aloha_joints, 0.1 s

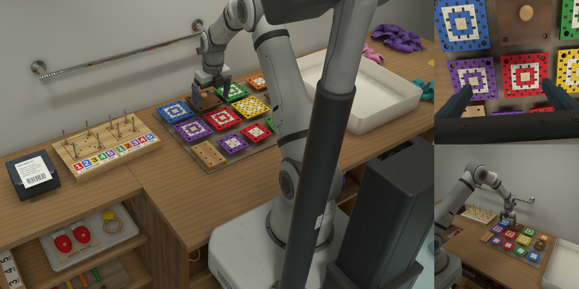R joints 12 43 90 1 44 -13, 653 -128 118, 5 0 -100, 0 -100 0, 110. Torso joints 490. Base. Camera -419 578 994, 63 -43 -64, -55 -83 2
[0.217, 0.752, 1.573, 0.016, 0.772, -0.230, 1.00, 0.490, 0.000, 0.000, 0.000]

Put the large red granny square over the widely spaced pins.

[0.275, 0.790, 1.585, 0.014, 0.724, -0.287, 1.00, 0.490, 0.000, 0.000, 0.000]
